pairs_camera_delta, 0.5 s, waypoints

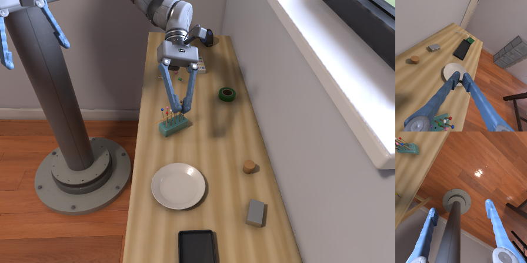R -386 -192 646, -9 69 72, -64 52 -57, 124. L -41 -60 661, 7 98 -18, -88 -3 -48, 7. Camera 1414, 8 -69 -72

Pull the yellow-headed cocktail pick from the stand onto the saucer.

R: position x=+0 y=+0 z=+0 rotation rx=+0.1 ry=+0.0 rz=+0.0 | L: position x=+16 y=+98 z=+6 rotation rx=+5.3 ry=-38.1 rz=-4.9 grip=+1
